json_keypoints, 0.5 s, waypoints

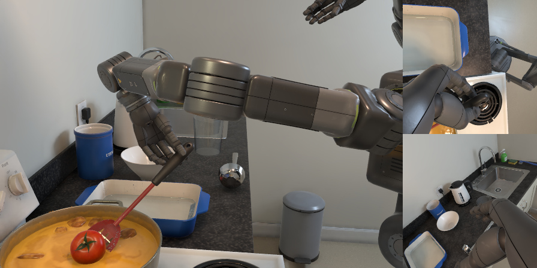R 340 -29 538, 21 74 -64, 95 -32 -6, 96, tips 15 -12 123, 21 106 124, 4 106 125, -13 107 122, -28 104 102. L 332 445 240, -86 -10 -50, -49 43 76, 9, tips 15 -33 124, 22 -56 125, 4 -59 126, -12 -60 122, -26 -53 109. Camera -335 954 548, 73 -62 -30, -64 -77 2
{"right": {"points": [315.2, -117.7, 615.2, 285.0, -10.6, 541.9, 394.7, -47.6, 534.3], "thumb": [14.9, -12.0, 123.1], "index": [21.1, 105.6, 124.2], "middle": [3.9, 106.3, 125.3], "ring": [-12.6, 106.7, 121.6], "little": [-28.2, 104.3, 102.2]}, "left": {"points": [435.6, 457.8, 299.9, 325.2, 451.6, 251.0, 339.7, 439.0, 228.8], "thumb": [15.4, -33.1, 124.3], "index": [21.7, -56.3, 124.9], "middle": [4.3, -58.8, 126.2], "ring": [-12.4, -60.2, 121.6], "little": [-26.1, -53.2, 108.7]}}

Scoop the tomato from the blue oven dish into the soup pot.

{"right": {"points": [315.3, -118.7, 615.1, 285.2, -11.5, 541.9, 394.9, -48.5, 534.4]}, "left": {"points": [437.8, 447.0, 329.1, 334.3, 430.3, 270.0, 345.7, 422.6, 255.5], "thumb": [23.6, -65.9, 109.2], "index": [19.8, -42.9, 119.4], "middle": [3.9, -47.4, 120.7], "ring": [-12.2, -53.2, 118.6], "little": [-26.0, -53.1, 108.6]}}
